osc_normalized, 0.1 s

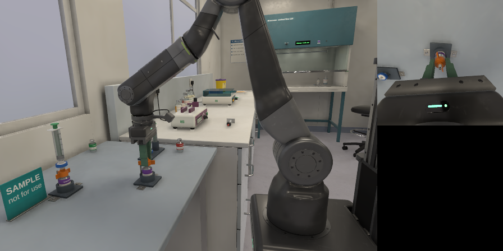R 501 -69 75, 0 0 -100, -5 100 0, 26. Camera 214 603 355, 20 -95 -23, -98 -20 -4

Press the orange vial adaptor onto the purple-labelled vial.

[0.000, 0.000, -0.014, 0.000, 0.000, 0.000, 1.00]
